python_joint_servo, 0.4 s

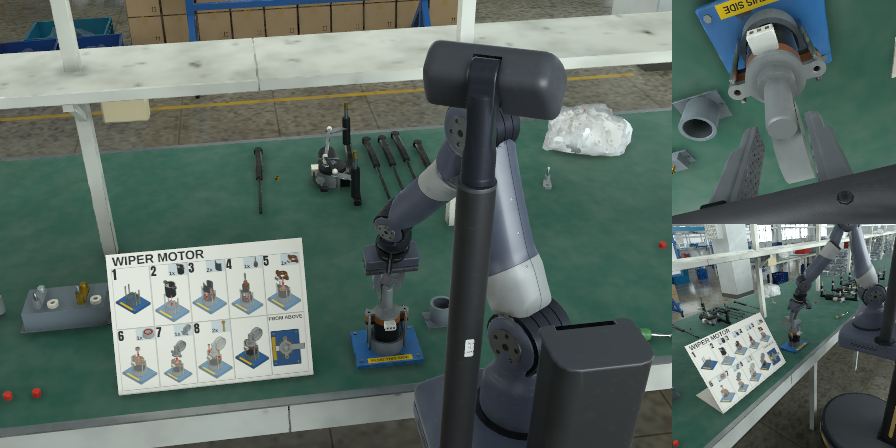R joints -30 28 111 -23 26 49, 433 174 181, 34 0 -94, -1 100 0, 36. Torso joints 571. Base. Camera -940 446 1200, 84 -10 -53, -13 -99 -2
arm.servo_j([-0.528, 0.484, 1.934, -0.401, 0.449, 0.862])
arm.gripper.move(0.036)
torso.move(0.571)
base.move(0.000, 0.000, 0.000)

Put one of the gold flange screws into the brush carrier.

arm.servo_j([-0.364, 0.444, 1.827, -0.161, 0.555, 0.531])
arm.gripper.move(0.022)
